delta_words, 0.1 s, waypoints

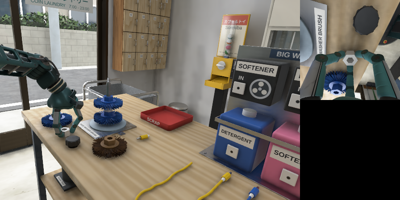R -287 346 669, 0 100 0, -90 0 -44, 33, tips 0 -24 153, 21 12 153, -22 13 153. Base. Camera 366, 2 30 95, 100 -7 0

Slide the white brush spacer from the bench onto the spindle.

R up 1 close 16t500504500i495497499m505497499 B500500500
